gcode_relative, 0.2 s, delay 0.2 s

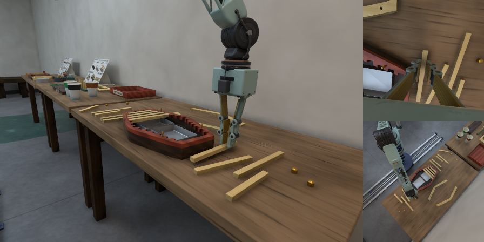R 847 -347 44, 0 0 -100, 0 -100 0, 17. Camera 273 -741 307, 64 71 -29, 75 -66 4

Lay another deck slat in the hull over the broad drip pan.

G91 G1 X-3.0 Y31.0 Z29.8 A-0.2 B0.1 C-0.5 S0.0
